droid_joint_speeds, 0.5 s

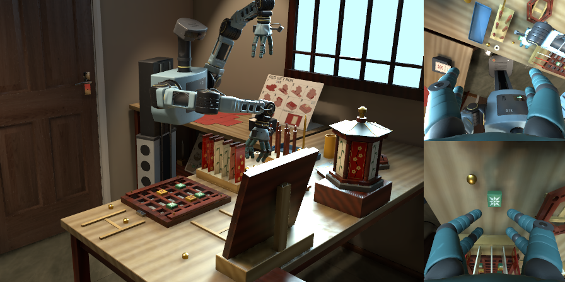R joints 96 23 -104 90 94 -91 84, 467 -100 79, -7 -21 -98, 95 -30 -1, 41, tips 18 -28 131, 19 29 131, -19 28 131, -19 -28 131. L joints 164 11 -134 64 -20 111 -54, 396 115 503, 0 0 -100, 0 -100 0, 112, tips 19 66 131, 19 -66 131, -19 -66 131, -19 66 131. Torso joints 666. Base. Camera 1138 -1913 765, -42 86 -30, 90 44 2

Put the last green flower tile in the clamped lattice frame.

[-0.05, -0.01, -0.03, -0.01, -0.05, 0.05, 0.03, 0.64, 0.000, 0.000, 0.000, 0.000, 0.000, 0.000, 0.000, 0.000, 0.000, 0.000, 0.000, 0.000, 0.00, 0.00, 0.00, 0.00, 0.00, 0.00, 0.00, 0.00, 0.000, 0.000, 0.000, 0.000, 0.000, 0.000, 0.000, 0.000, 0.000, 0.000, 0.000, 0.000, 0.000, 0.000, 0.000, 0.000]
